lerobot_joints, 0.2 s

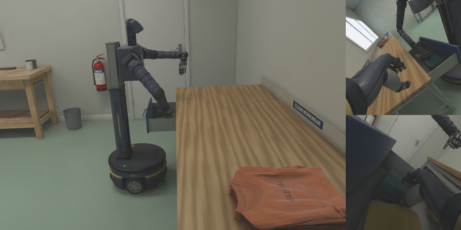R joints 44 30 -112 94 21 8 16, 266 60 643, -2 46 -89, -2 89 46, 40, tips 15 20 125, 21 75 125, 4 74 125, -13 75 122, -27 77 109. L joints 45 74 -47 84 134 -91 -93, 426 369 934, -5 -30 -95, 14 94 -31, 38, tips 15 -21 125, 21 -73 126, 4 -73 125, -13 -74 122, -28 -75 109. Torso joints 665. Base. Camera 479 -2319 1490, -5 94 -34, 100 4 -4
{"right_j1.pos": 44.5, "right_j2.pos": 29.9, "right_j3.pos": -112.0, "right_j4.pos": 94.3, "right_j5.pos": 21.2, "right_j6.pos": 8.0, "right_j7.pos": 15.8, "right_grip.pos": 42, "right_thumb_x.pos": 15.2, "right_thumb_y.pos": 19.6, "right_thumb_z.pos": 124.5, "right_index_x.pos": 21.1, "right_index_y.pos": 74.6, "right_index_z.pos": 125.2, "right_middle_x.pos": 3.8, "right_middle_y.pos": 74.3, "right_middle_z.pos": 125.1, "right_ring_x.pos": -12.6, "right_ring_y.pos": 75.2, "right_ring_z.pos": 121.8, "right_little_x.pos": -27.4, "right_little_y.pos": 77.4, "right_little_z.pos": 109.2, "left_j1.pos": 44.9, "left_j2.pos": 73.9, "left_j3.pos": -46.6, "left_j4.pos": 84.4, "left_j5.pos": 133.6, "left_j6.pos": -91.0, "left_j7.pos": -92.5, "left_grip.pos": 39, "left_thumb_x.pos": 14.6, "left_thumb_y.pos": -20.8, "left_thumb_z.pos": 124.6, "left_index_x.pos": 21.0, "left_index_y.pos": -73.2, "left_index_z.pos": 125.6, "left_middle_x.pos": 4.3, "left_middle_y.pos": -73.4, "left_middle_z.pos": 125.2, "left_ring_x.pos": -12.6, "left_ring_y.pos": -74.0, "left_ring_z.pos": 121.7, "left_little_x.pos": -27.8, "left_little_y.pos": -75.5, "left_little_z.pos": 109.3, "t1.pos": 664.9, "forward.pos": 0.0, "left.pos": 0.0, "turn_left.pos": 0.0}

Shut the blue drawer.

{"right_j1.pos": 44.8, "right_j2.pos": 30.5, "right_j3.pos": -112.1, "right_j4.pos": 95.3, "right_j5.pos": 21.2, "right_j6.pos": 7.6, "right_j7.pos": 15.8, "right_grip.pos": 44, "right_thumb_x.pos": 15.3, "right_thumb_y.pos": 18.1, "right_thumb_z.pos": 124.5, "right_index_x.pos": 21.1, "right_index_y.pos": 75.2, "right_index_z.pos": 125.1, "right_middle_x.pos": 3.8, "right_middle_y.pos": 75.6, "right_middle_z.pos": 125.1, "right_ring_x.pos": -12.6, "right_ring_y.pos": 75.9, "right_ring_z.pos": 121.8, "right_little_x.pos": -27.3, "right_little_y.pos": 78.0, "right_little_z.pos": 109.2, "left_j1.pos": 45.0, "left_j2.pos": 73.8, "left_j3.pos": -46.6, "left_j4.pos": 84.3, "left_j5.pos": 133.6, "left_j6.pos": -91.1, "left_j7.pos": -92.5, "left_grip.pos": 39, "left_thumb_x.pos": 14.8, "left_thumb_y.pos": -20.5, "left_thumb_z.pos": 124.6, "left_index_x.pos": 21.0, "left_index_y.pos": -73.2, "left_index_z.pos": 125.6, "left_middle_x.pos": 4.3, "left_middle_y.pos": -73.5, "left_middle_z.pos": 125.1, "left_ring_x.pos": -12.5, "left_ring_y.pos": -74.0, "left_ring_z.pos": 121.7, "left_little_x.pos": -27.7, "left_little_y.pos": -75.7, "left_little_z.pos": 109.3, "t1.pos": 665.0, "forward.pos": 0.0, "left.pos": 0.0, "turn_left.pos": 0.0}
